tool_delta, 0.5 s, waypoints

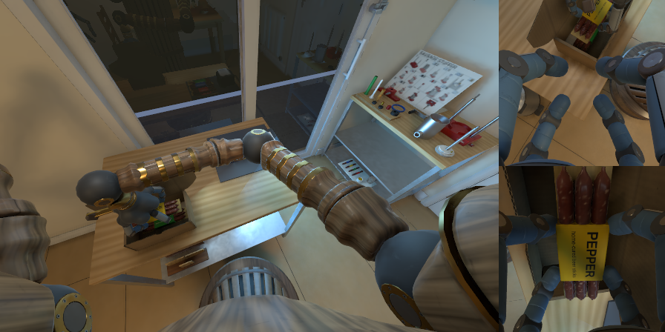R -358 629 240, -7 98 17, 39 -13 91, 76, tips 0 -48 178, 50 1 178, 2 48 178, -49 -1 178. L -544 446 68, 43 71 56, 86 -50 -4, 50, tips 0 35 179, 35 0 179, 0 -35 179, -34 0 178. Base. Camera 756, 0 81 59, 100 0 0

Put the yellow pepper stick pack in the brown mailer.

R497498563503497500485t500508498i489492497m492490497r510508497 L500500500500500500499t500500500i500500500m500500500r500500500 B500500500
